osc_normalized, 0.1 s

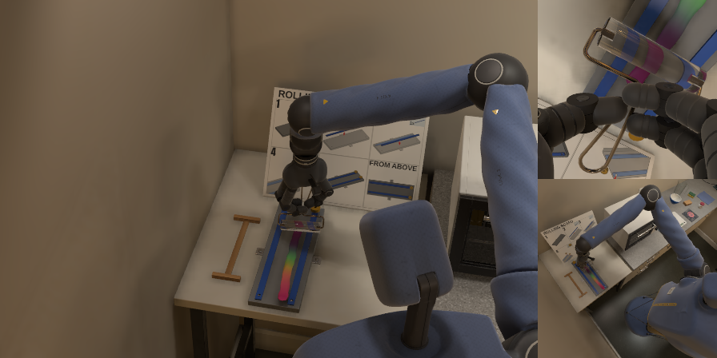R 832 49 94, 14 -3 -99, -17 98 -5, 0, tips 0 -12 159, 15 5 158, -15 10 162. Base. Camera -790 327 1527, 77 -9 -63, -12 -99 0

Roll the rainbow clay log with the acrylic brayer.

[-0.007, -0.078, 0.001, -0.001, 0.010, 0.136, 1.00, 0.000, 0.000, 0.000, 0.000, 0.000, 0.000, 0.000, 0.000, 0.000, 0.000, 0.000, 0.000]
